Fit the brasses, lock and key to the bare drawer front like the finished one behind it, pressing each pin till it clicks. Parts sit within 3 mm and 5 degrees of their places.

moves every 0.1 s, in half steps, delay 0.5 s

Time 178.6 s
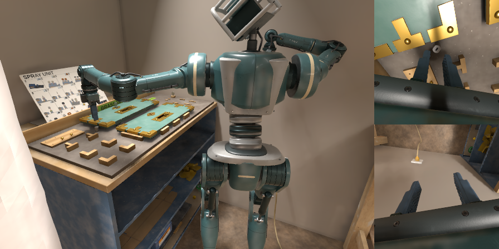C523 R608562552500600500401500512060e675526525 L389596490501600500555500416024e445548441

L495506498
hold
hold
L499518503
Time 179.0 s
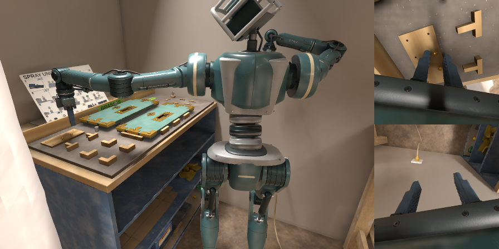C523 R608562552500600500401500512060e675526525 L371597476501600501555500416024e440546447

L499534503
L499538503
L500532500
L500524500
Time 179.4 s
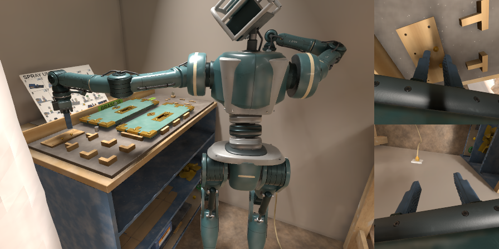C523 R608562552500600500401500512060e675527526 L369599475500600500555500416024e439547449

L500516500
L501508502
L500504500
hold
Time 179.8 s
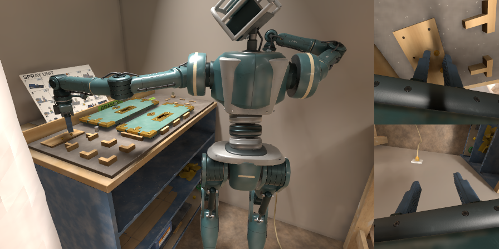C523 R608562552500600500401500512060e675527526 L369605475500600500555500416024e439549449

hold
L501500502500500500476
hold
hold
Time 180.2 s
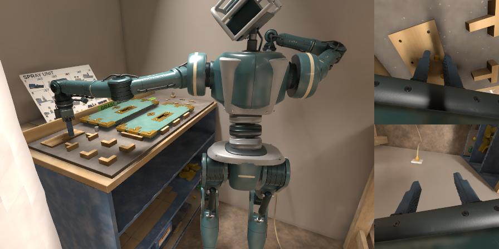C523 R608562553500600500401500512060e675527526 L369609475500600500555500416024e439551449

hold
hold
hold
hold
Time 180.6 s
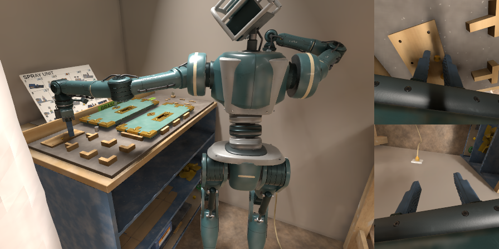C523 R608562553500600500401500512060e675527526 L369609476500600500555500416020e439551449

hold
L500480500
L504460503
L524440519500504500500e510478481
Re501496497 L547432538500506500500e516482471
L571448557500508500500e521490466
L586472568500510500500e522498468
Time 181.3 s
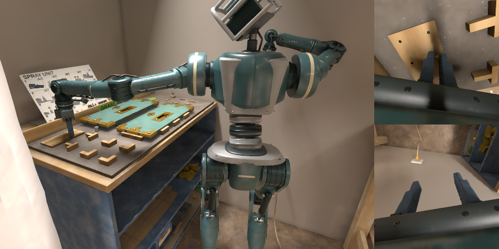C523 R608562553500600500401500512060e675527526 L369609476500600500555500416011e439551449

L591492574501510497500
L594500575501510497500
L594502575501512497500
L594502575502512499500e500506500
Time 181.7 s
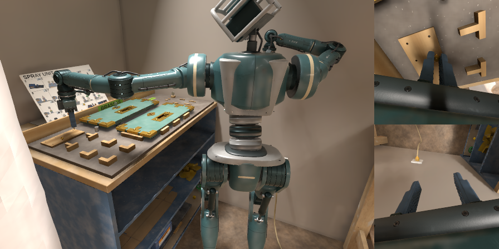C523 R608562553500600500401500512060e675527525 L374597479500600500553500415011e441547446

L595502576502512499500e495510507
L595502576501512497500e487508518
L595500576501514497500e482502525
L594502575501514497500e478504535
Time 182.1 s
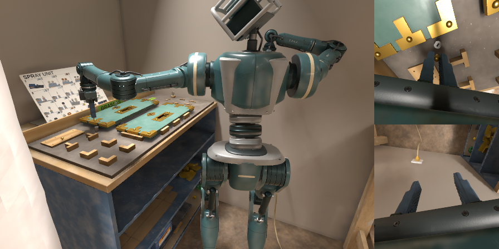C523 R608562553500600500401500512060e675526525 L393594494499600499546500411011e445547440

L594500575502514499500e473498544
L592500576502512499500e469498557
L594500575500512500500e466500568
L594500575502514499500
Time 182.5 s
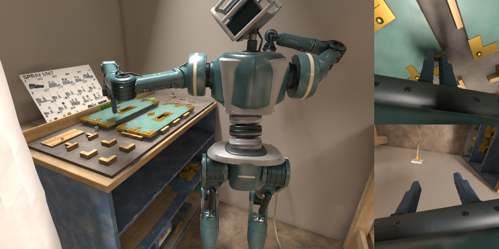C523 R608562553500600500401500512060e675526525 L413594510499600499538500408011e444547442

L593500573501514497500
L593500573501512497500
L593500573500512500500
L593500573500512500500
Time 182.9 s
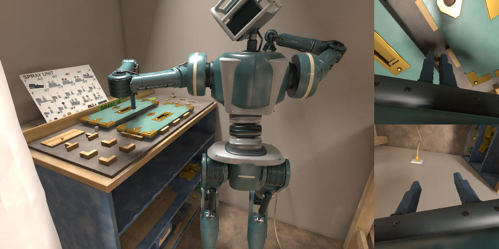C523 R608562552500600500401500512060e675526525 L435594527499600500528500404011e436547455

L591500574500512500500
L591500574502510499500
L591502574502510499500
L588504571502510499500e525496616
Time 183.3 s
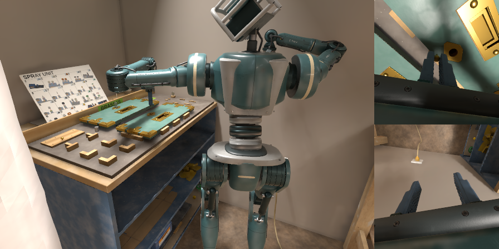C523 R608562552500600500401500512060e675526525 L453594541500600500520500402011e431546469

L567520553e522496588
L541532530500504500500e516500551
L518526513e507504521
Le500502504
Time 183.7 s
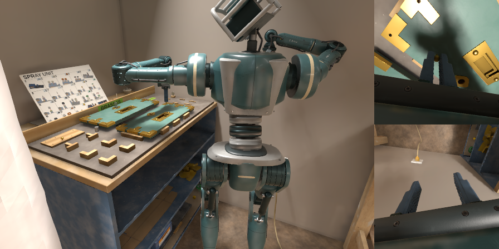C523 R608562553500600500401500512060e675526525 L473594557500600499511499401011e430545495

hold
hold
hold
hold
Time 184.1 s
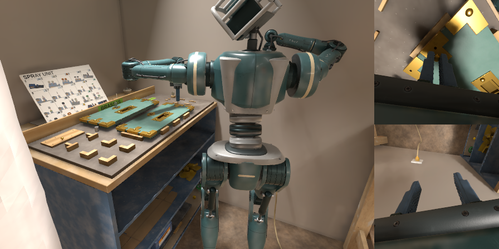C523 R608562553500600500401500512060e675526525 L487598568500600499506499400011e435545515

L498504501
L499508503
L499510503
L498508501
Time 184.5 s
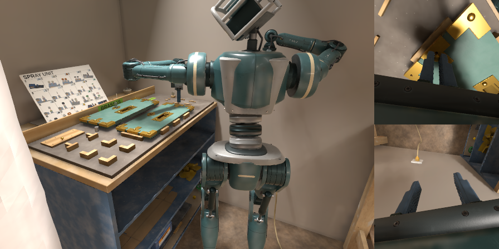C523 R608562553500600500401500512060e675526525 L488599569500600500506500400011e435545515

L500506500
L500506500
L500508500
L499510498
hold
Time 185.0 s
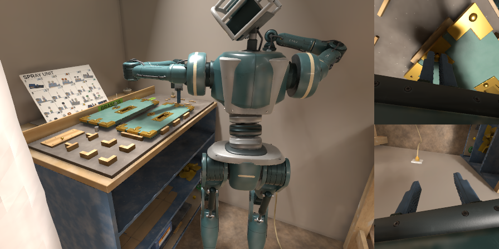C523 R608562553500600500401500512060e675526525 L488600569500600500506500400011e435545516

hold
hold
L499510498
L499512498
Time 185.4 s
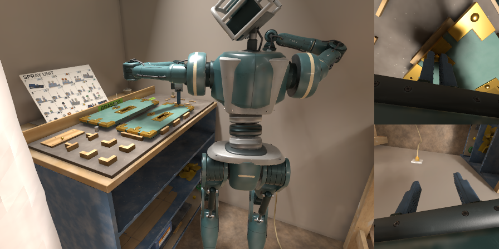C523 R608562552500600500401500512060e675526525 L488601569500600500506500400011e435545516

L498514496
L498512496500500500510
L498510496500500500506
hold
hold
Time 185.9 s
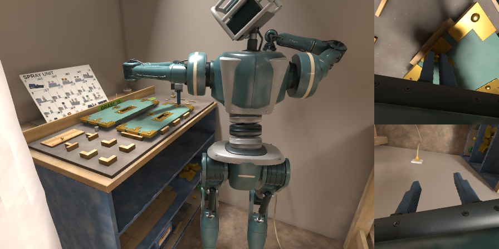C523 R608562552500600500401500512060e675526525 L488602569500600500506500400011e435545515

L500498500
L501488502
L502476504
L501476502
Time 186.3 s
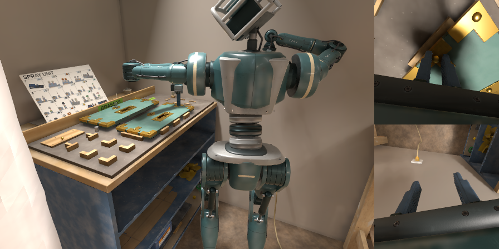C523 R608562553500600500401500512060e675526525 L487604569500600500506500400017e435546515

L500486500
hold
hold
L500500500500500500483
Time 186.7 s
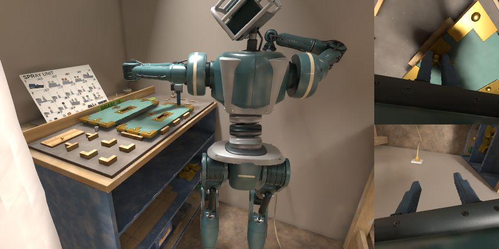C523 R608562553500600500401500512060e675526525 L487602569500600500506500400017e435546515

hold
hold
hold
hold
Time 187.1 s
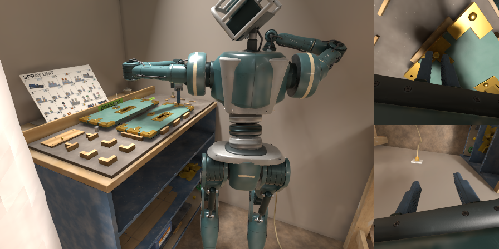C523 R608562553500600500401500512060e675526525 L488600569500600500506500400017e435545515

L500506500
L500514500
L500518500
L499520498
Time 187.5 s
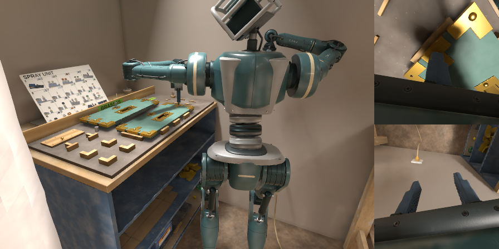C523 R608562553500600500401500512060e675526525 L488599569500600500506500400000e435545515

L498526496
L496530497
L496530497
hold
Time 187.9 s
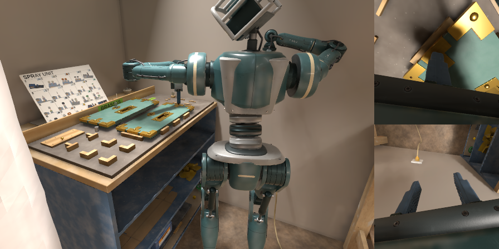C523 R608562552500600500401500512060e675526525 L488601569500600500506500400000e435545515

hold
L498510501
L497498499
L485478490498498501500
